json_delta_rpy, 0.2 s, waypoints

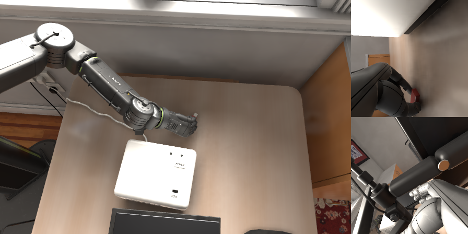R 394 -53 415, -39 87 -29, 92 37 -14, 81, tips 13 -10 103, 18 89 104, 3 90 105, -11 90 102, -24 88 86. L 341 666 11, -11 66 -74, -99 -16 0, 8, tips 12 -24 105, 13 -54 106, 5 -36 62, -8 -34 55, -18 -33 50. Camera 545 460 781, -30 22 -93, 64 76 -3

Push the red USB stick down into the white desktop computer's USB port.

{"right": {"position": {"x": 0.1, "y": 0.0, "z": 0.0}, "rotation": {"roll": 0.0, "pitch": -0.1, "yaw": 0.0}}, "left": {"position": {"x": -0.3, "y": 0.0, "z": -0.8}, "rotation": {"roll": -0.1, "pitch": 0.1, "yaw": 0.0}, "grip": 0.00, "thumb": {"thumb_x": 0.0, "thumb_y": -5.0, "thumb_z": 0.0}, "index": {"index_x": 1.0, "index_y": 7.0, "index_z": 0.0}, "middle": {"middle_x": -0.2, "middle_y": -0.1, "middle_z": -0.4}, "ring": {"ring_x": 0.0, "ring_y": 0.1, "ring_z": 0.2}, "little": {"little_x": 0.2, "little_y": 0.0, "little_z": 0.1}}}
